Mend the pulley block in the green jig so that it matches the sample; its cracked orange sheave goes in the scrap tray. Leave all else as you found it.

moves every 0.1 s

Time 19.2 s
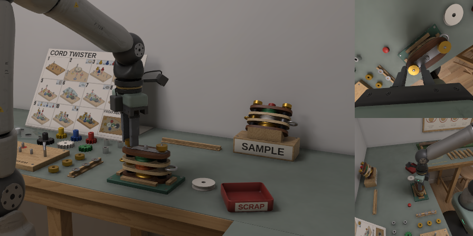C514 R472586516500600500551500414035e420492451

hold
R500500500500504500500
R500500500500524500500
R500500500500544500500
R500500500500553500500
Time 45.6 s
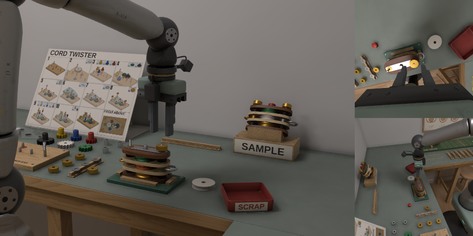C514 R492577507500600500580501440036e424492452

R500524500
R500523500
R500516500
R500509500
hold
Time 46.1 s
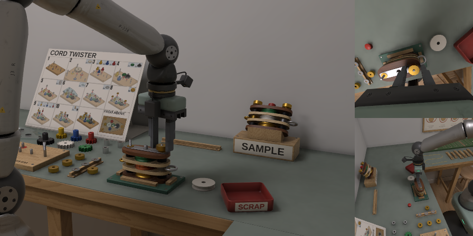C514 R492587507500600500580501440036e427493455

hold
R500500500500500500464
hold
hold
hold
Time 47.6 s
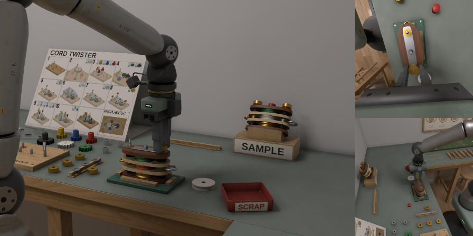C514 R492587507500600500538500592026e427493454

R500500500500442500500
R500500500501442500500
R500500500501442500500
R500500500500442500500
R500500500500442500500
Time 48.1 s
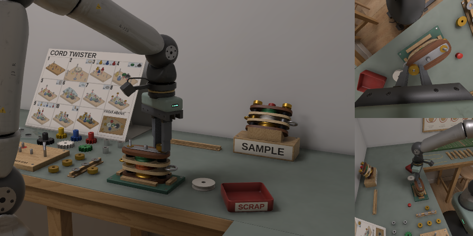C514 R492587507500600499434501575026e427493454

R500500500501442500500
R500500500500441500500
R500499500500441500500
R500500500500442500500
R500500500500442500500
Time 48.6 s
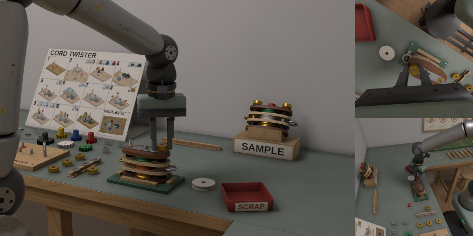C514 R492587507500600500403500474026e427493454

R500500500500441500500
R500499500500442500500
R500499500500446500500
R500500500500466500500
R500500500500488500500
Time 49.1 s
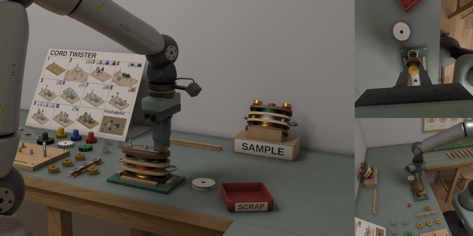C514 R492587507500600500457500410026e427493454

hold
hold
R500500500500500500510
R500500500500500500509
hold
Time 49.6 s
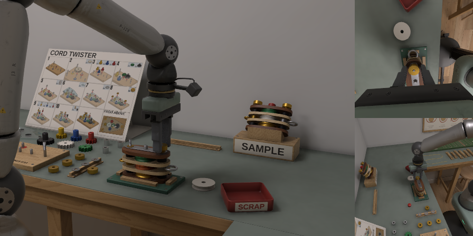C514 R492587507500600500457500410035e427493454

hold
R500500500500513500500
R500500500500536500500
R500500500500551500500
R499500500500555500500
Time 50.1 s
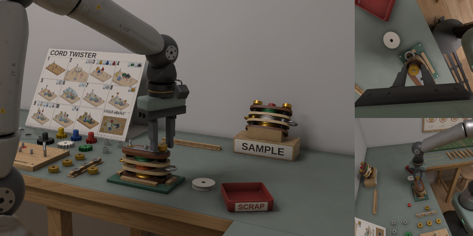C514 R492587507500600500415500447035e427493454

R499500500500556500500
R500500500500556500500
R500500500500556501500
R500500500500556501500
R500500500500556500500
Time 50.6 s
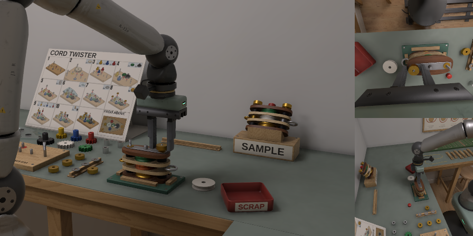C514 R492587507500600500413500550035e427493454

R500500500500556500500
R500500500500556500500
R500500500500556500500
R500500500500555500500
R500500500500556501500
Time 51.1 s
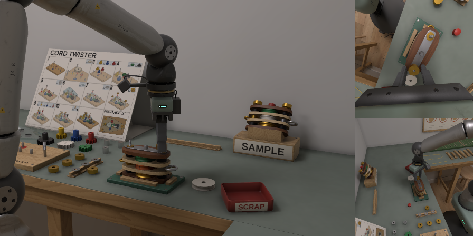C514 R491587507500600500502500600035e427493454

R500500500500556501500
R500500500500556500500
R500500500500556500500
R500500500500556500500
R500500500500556500500
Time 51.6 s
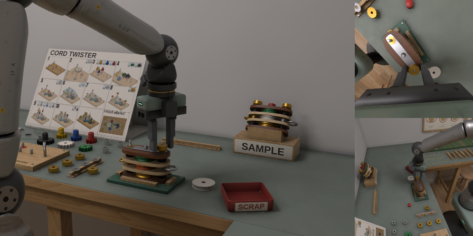C514 R491587507500600500589500546035e427493455

R500500500500556500500
R500500500500556500500
R500500500500556500500
R500500500500543500500
R500500500500520500500
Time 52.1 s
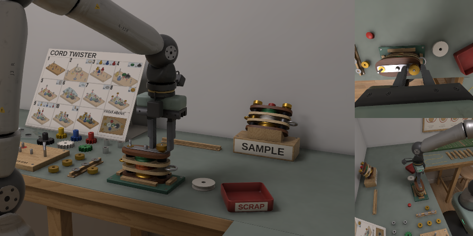C514 R491587507500600500591500458035e426493455

hold
hold
R500500500500500500465
hold
hold
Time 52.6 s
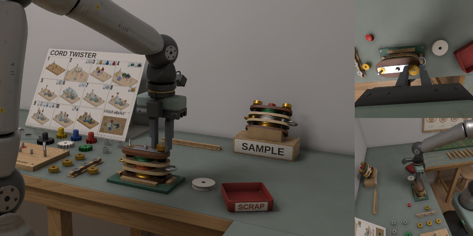C514 R491587507500600500590500456026e426493455

hold
R500500500500496500500
R500500500500475500500
R500499500500453500500
R500499500500443500500
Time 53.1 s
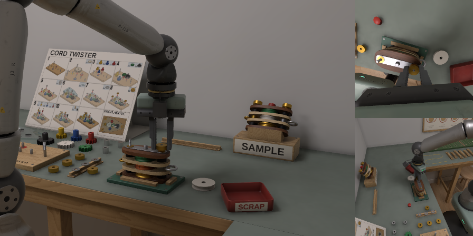C514 R492587507500600500600500503026e426493455

R500499500500442500500
R500499500500442500500
R500499500500442500500
R500499500500442500500
R500499500500442500500
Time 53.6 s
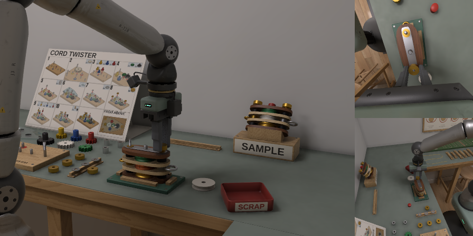C514 R492587507500600500541500591026e427493455

R500499500500441500500
R500499500501441500500
R500499500501442500500
R500499500500442500500
R500499500500441500500
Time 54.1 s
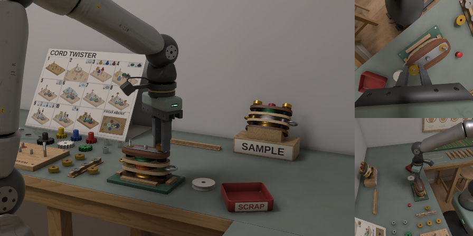C514 R492587507500600499436500577026e427493455

R500499500501442500500
R500499500501442500500
R500499500500442500500
R500499500500442500500
R500499500500441500500
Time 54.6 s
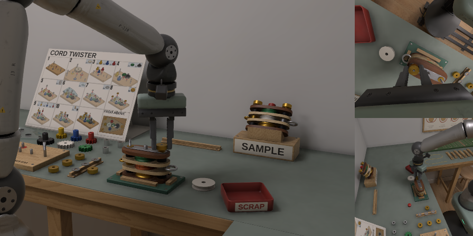C514 R492587507500600500403500476026e427493454

R500499500500441500500
R500499500500442500500
R500499500500442500500
R500499500500441499500
R500499500500442500500
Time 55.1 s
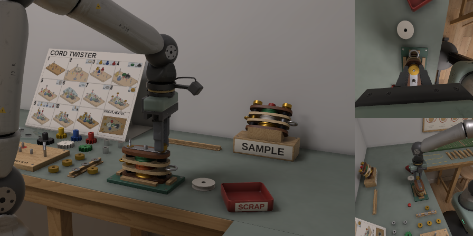C514 R491586507500600500479500402026e427493454

R500499500500446500500
R500499500501466500500
hold
R500499500500498500500
hold
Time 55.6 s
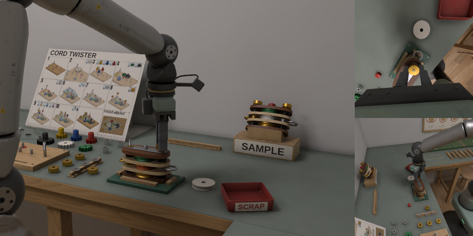C514 R492586507500600500520500402026e427493454

R500499500500500500510
R500499500500500500509
R500500500500504500500
R500500500500524500500
R500500500500545500500
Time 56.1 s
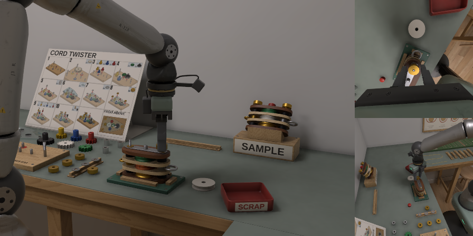C514 R492586507500600500495500400035e427493454

R500500500500553500500
R500500500500555500500
R500500500500555500500
R500500500500555500500
R500500500500555500500
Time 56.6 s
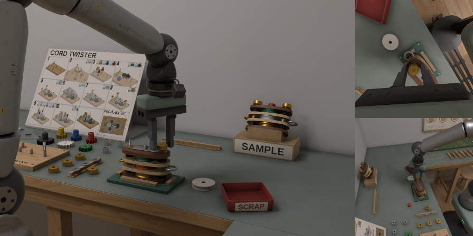C514 R492586507500600500411500455035e427493454

R500500499500555500500
R500500500500555500500
R500500500500556500500
R500500500500556500500
R500500500500555500500
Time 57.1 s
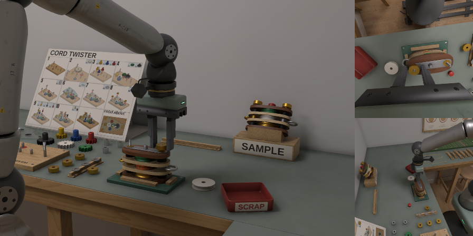C514 R492586507500600500417501556035e426493454

R500500500500555501500
R500500500501555501500
R500500500500555500500
R500500500500555500500
R500500500500555500500
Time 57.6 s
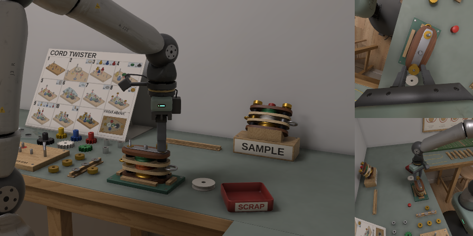C514 R492586507500600500508500600035e426493455

R500500500500555500500
R500500500500555500500
R500500500500555500500
R500500500500555500500
R500500500500555500500
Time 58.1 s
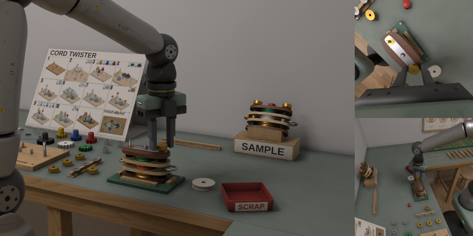C514 R492586507500600500591500542035e426493455

R500500500500555500500
R500500500500555500500
R500500500500555500500
R500500500500551500500
R500500500500532500500
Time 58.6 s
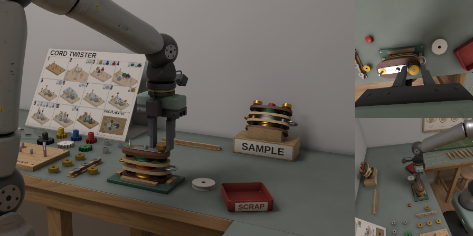C514 R492586507500600500585500448035e426493455

R500500500500511500500
hold
hold
R500500500500500500465
hold
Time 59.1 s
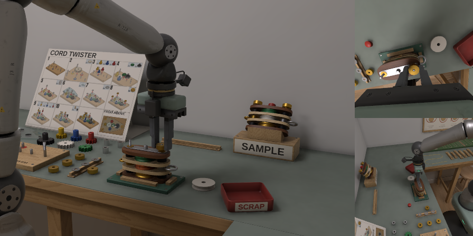C514 R492586507500600500583500444026e426493455

hold
hold
R500500500500486500500
R500500500500463500500
R500500500500447500500
R500500500500442500500
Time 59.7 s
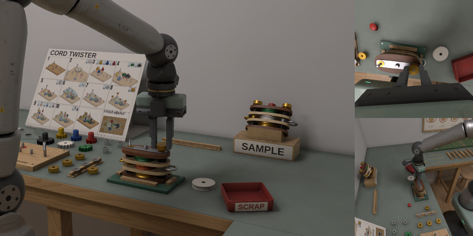C514 R492586507500600500599500489026e426493455

R500500500500442500500
R500500500500442500500
R500500500500442500500
R500500500500442500500
R500500500500441500500
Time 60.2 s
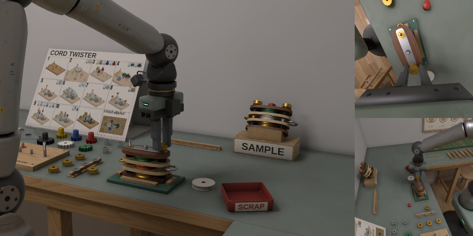C514 R492586507500600500554500584026e426493455

R500500500500441500500
R499500500500442500500
R499500500500442500500
R500500500500441500500
R500500500500442500500
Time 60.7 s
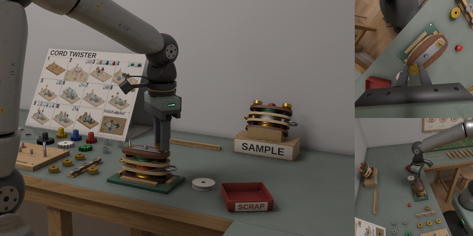C514 R492586507500600500447500585026e426493455

R500500499500442500500
R500500499500442500500
R500500500500441500500
R500500500500441500500
R500500499500442500500
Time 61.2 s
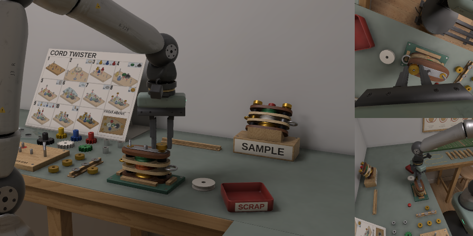C514 R492586507500600500401500490026e427493454

R500500499500442500500
R500500500500442500500
R500500500500442500500
R500500500500455500500
R500500500500478500500
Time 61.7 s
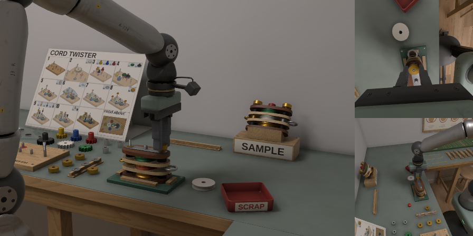C514 R491586507500600500457500410026e427493454

hold
hold
R500500500500500500510
R500500500500500500509
hold
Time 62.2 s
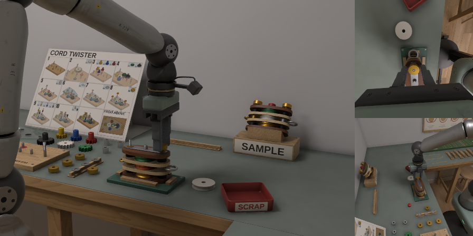C514 R492586507500600500462500407036e427493454

hold
R500500500500504500500
R500500500500524500500
R500500500500545500500
R500500500500554500500
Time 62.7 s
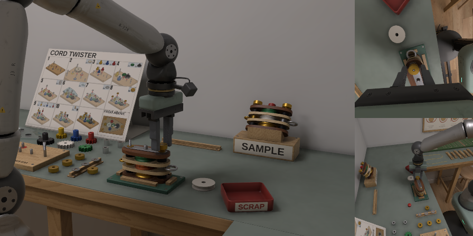C514 R491586507500600500432500427035e427493454

R500500500500556500500
R500500500500556500500
R500500500500555500500
R500500500500555500500
R500500500500556500500
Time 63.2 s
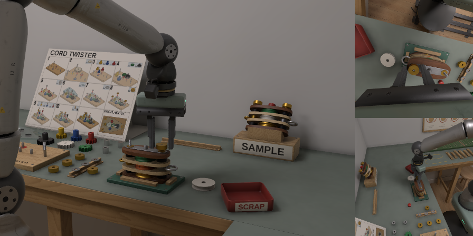C514 R492586507500600500403500524035e426493454

R500500500500556500500
R500500500500556500500
R500500499500556500500
R500500500500556501500
R500500500500556501500
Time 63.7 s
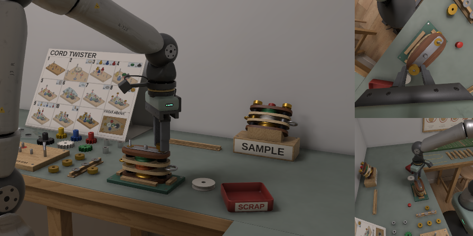C514 R491586507500600500475500597035e426493455

R500501500500556500500
R500500500500556500500
R500500500500556500500
R500500500500556500500
R500500500500556500500
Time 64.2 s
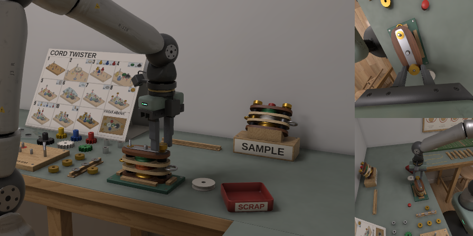C514 R491586507500600500573500568035e426493455

R500500500500556500500
R500500500500555500500
R500500500500556500500
R500500500500552500500
R500500500500532500500
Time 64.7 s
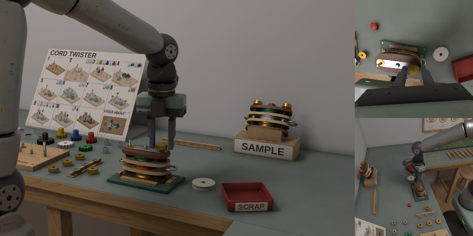C514 R491586507500600500596500471035e426493455

R500500500500511500500
hold
hold
R500500500500500500465
hold
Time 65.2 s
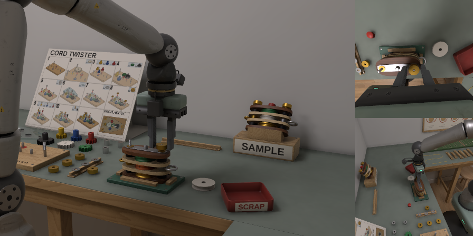C514 R492586507500600500592500462027e426493455

hold
hold
R500500500500495500500
R500500500500475500500
R500500500500453500500
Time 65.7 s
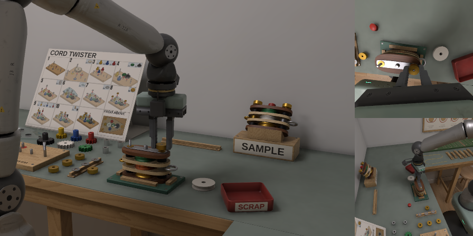C514 R492586507500600500599500487026e426493455

R500500500500444500500
R500500500500442500500
R500500500500441500500
R500500500500442500500
R500500500500442500500
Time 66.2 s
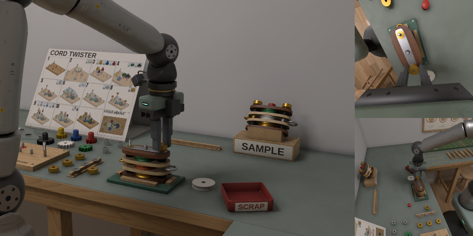C514 R492586507500600500556500583026e426493455

R500500500500442500500
R500500500500441500500
R500500500501441500500
R500500500501442500500
R500500500500442500500
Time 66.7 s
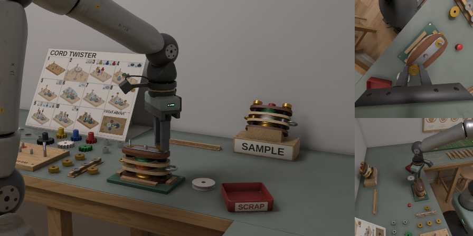C514 R492586507500600500450500586026e426493455

R500500500500442500500
R500500500501442500500
R500500500500441500500
R500500500500442500500
R500500499500442500500
